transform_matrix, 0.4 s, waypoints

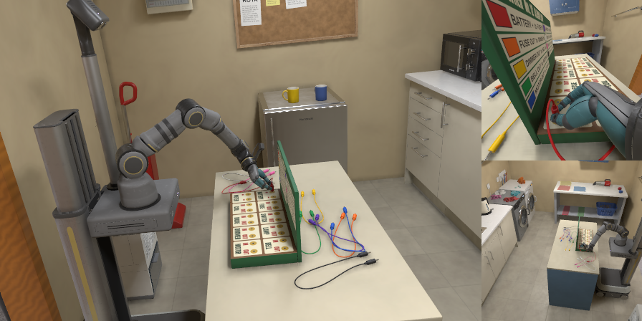R 541 103 61, 72 -25 -65, -35 -94 -2, 1, tips 13 30 104, 14 50 105, 6 38 52. Base. Camera 450 -1336 756, -1 93 -37, 100 -3 -9
matrix: 0.605 -0.347 0.717 0.541 -0.244 -0.938 -0.248 0.103 0.758 -0.025 -0.652 0.061; gripper: 0.001; thumb: 0.013 0.030 0.104; index: 0.014 0.050 0.105; middle: 0.006 0.038 0.052
base: 0.000 0.000 0.000

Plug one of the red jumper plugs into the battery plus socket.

matrix: 0.608 -0.346 0.715 0.541 -0.244 -0.938 -0.246 0.104 0.756 -0.025 -0.654 0.047; gripper: 0.000; thumb: 0.014 0.047 0.097; index: 0.017 0.034 0.098
